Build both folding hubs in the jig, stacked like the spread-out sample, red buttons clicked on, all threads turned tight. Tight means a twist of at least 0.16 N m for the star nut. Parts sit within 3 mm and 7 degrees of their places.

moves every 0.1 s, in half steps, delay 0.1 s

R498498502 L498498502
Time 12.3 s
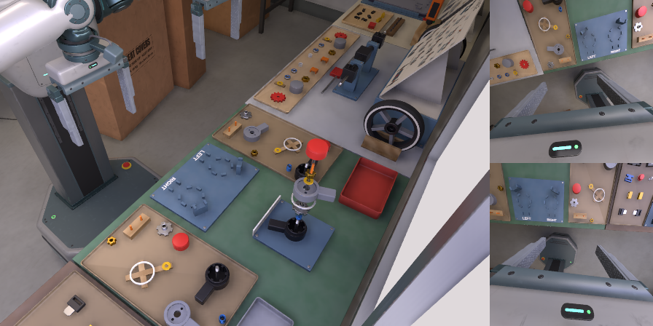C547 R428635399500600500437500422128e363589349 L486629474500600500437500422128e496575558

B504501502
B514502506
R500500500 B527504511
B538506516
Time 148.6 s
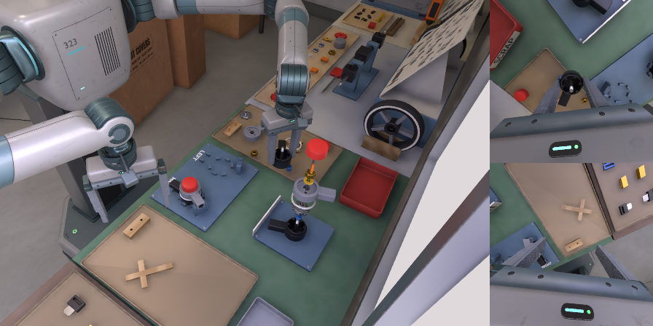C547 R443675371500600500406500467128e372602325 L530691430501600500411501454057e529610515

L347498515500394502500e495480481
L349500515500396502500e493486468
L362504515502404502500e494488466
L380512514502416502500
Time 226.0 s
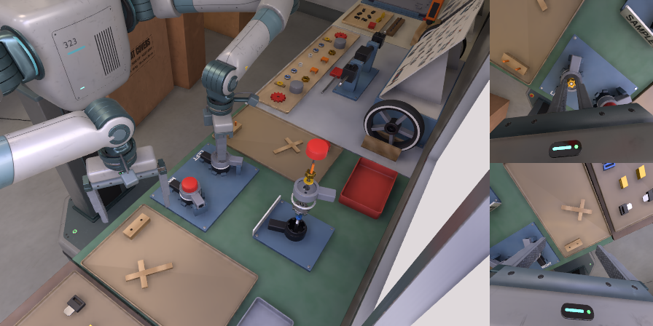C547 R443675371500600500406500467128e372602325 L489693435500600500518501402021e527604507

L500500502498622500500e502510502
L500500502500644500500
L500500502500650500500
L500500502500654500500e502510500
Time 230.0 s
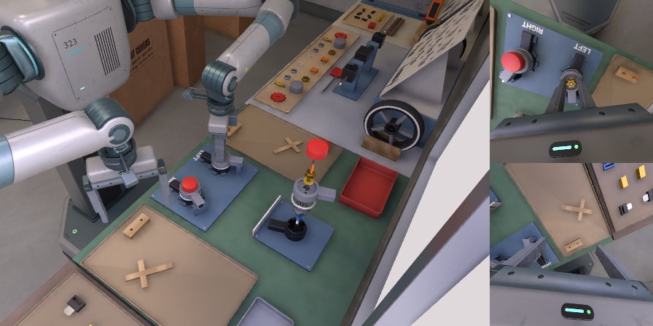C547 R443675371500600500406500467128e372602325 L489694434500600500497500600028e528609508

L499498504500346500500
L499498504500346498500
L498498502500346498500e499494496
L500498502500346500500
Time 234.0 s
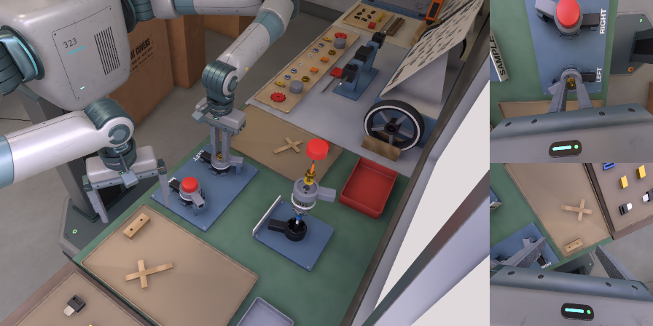C547 R443675371500600500406500467128e372602325 L489694434500600500418500557021e528608508

L500498502500656500500
L500498502500656500500e500506498
L500498502500656500500
L499498504498656500500
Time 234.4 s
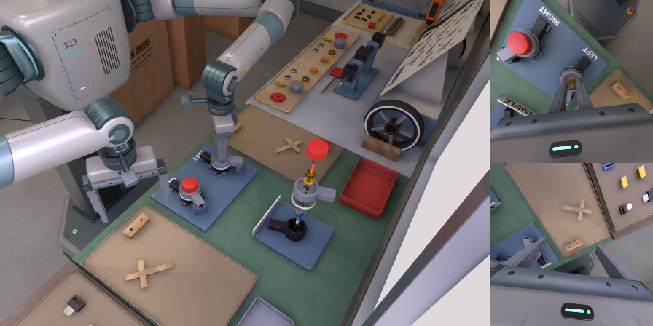C547 R443675371500600500406500467128e372602325 L489694434500600500487500599021e528609508

L499498504498656500500e501504504
L499498504500656500500
L498498502500656500500
L498498502500656500500
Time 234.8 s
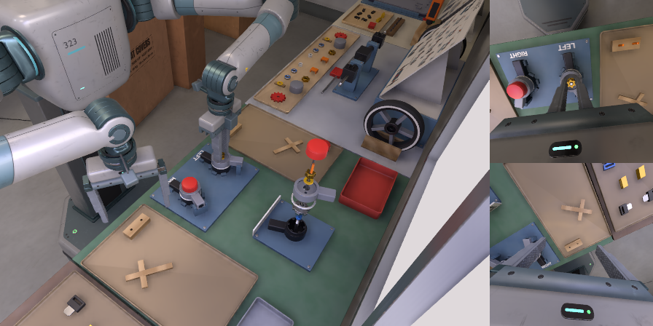C547 R443675371500600500406500467128e372602325 L489694434500600500565500576021e528610508

L498498502500656500500e500508498
L500498502500656500500
L500498502500648500500
L500498502500610500500e499502496
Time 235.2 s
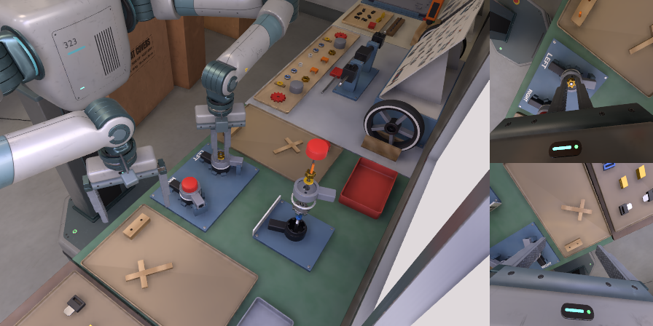C547 R443675371500600500406500467128e372602325 L489694434500600500600500504021e528611508

L500498502500566500510
L500498502500530500507
L500498502500510500500
hold
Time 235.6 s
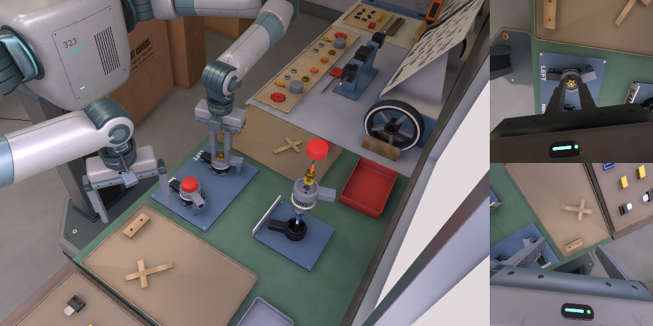C547 R443675371500600500406500467128e372602325 L489694434500600500594500466028e528611508

L497500504500494500500
L497500504500462500500
L497500504500424500500
L500498502500392500500
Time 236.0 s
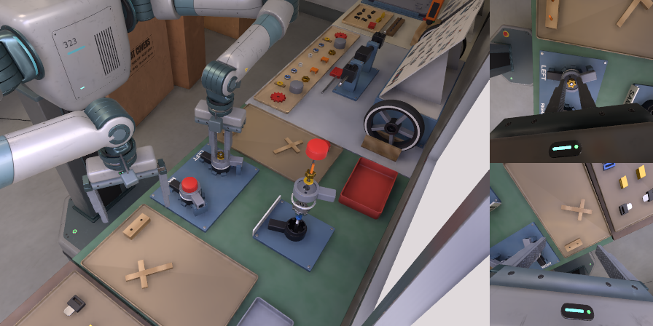C547 R443675371500600500406500467128e372602325 L489694435500600500597500475028e528611508

L500498502500378500500e500498500
L500498502500372500500
L500498502500378500500
L498498502500408500500
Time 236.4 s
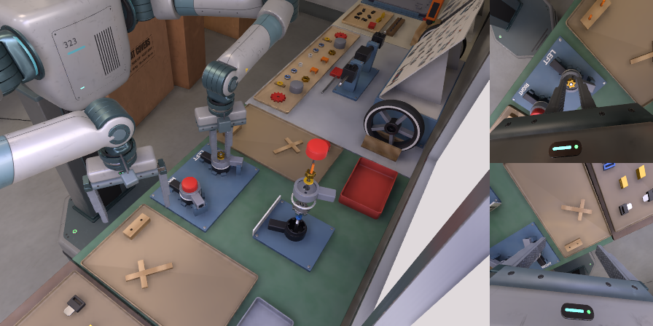C547 R443675371500600500406500467128e372602325 L489694435500600500593500537028e528611508

hold
hold
hold
hold
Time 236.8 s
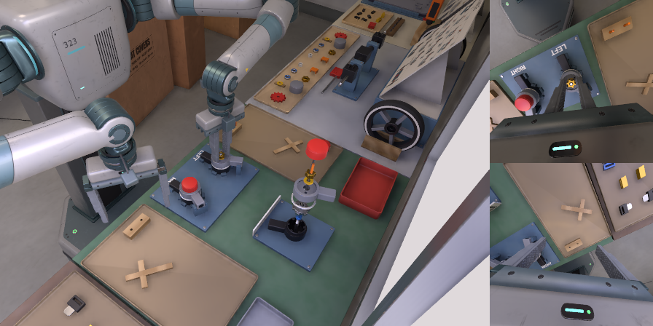C547 R443675371500600500406500467128e372602325 L489694435500600500577500564028e528611508

L500498502
L500498502500496500500
L500498502500470500500e498492498
L500498502500446498487
L500498502500446498500
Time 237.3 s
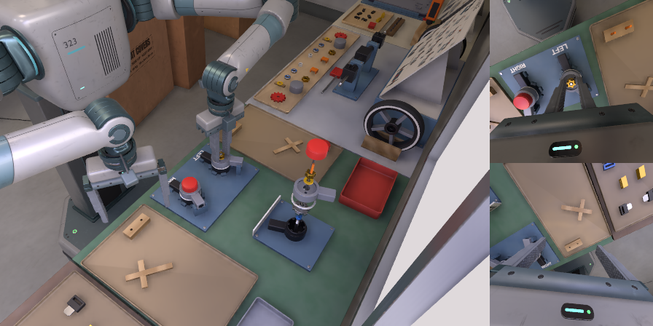C547 R443675371500600500406500467128e372602325 L489694435499600500572500570024e528611508

hold
L500498502498484500500
L500498502498500500492
L500498502500528500500
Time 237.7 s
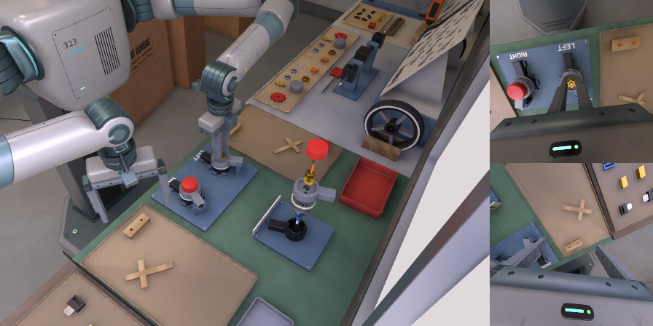C547 R443675371500600500406500467128e372602325 L489694434500600500557500582021e528609508

L500498502500560500500
L500498502500586500500
L497498504500596500500
L497498504500574500500
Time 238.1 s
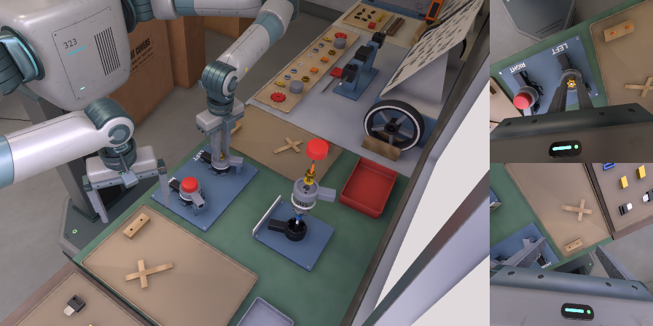C547 R443675371500600500406500467128e372602325 L489694434500600500578500562022e528610508

L498498502500544500500
L500498502
hold
hold
